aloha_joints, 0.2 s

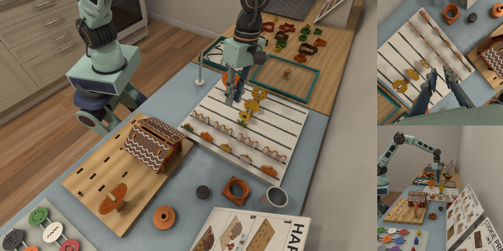R joints 31 31 26 85 -24 66 51, 563 -159 174, 3 -16 -99, -75 -65 9, 22. Torso joints 335. Base. Camera 512 -628 609, -12 60 -79, 98 21 0
[0.534, 0.539, 0.462, 1.482, -0.426, 1.152, 0.884, 0.16, 0.335, 0.000, 0.000, 0.000]

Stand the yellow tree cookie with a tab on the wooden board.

[0.490, 0.626, 0.524, 1.366, -0.437, 1.208, 0.812, 0.16, 0.335, 0.000, 0.000, 0.000]
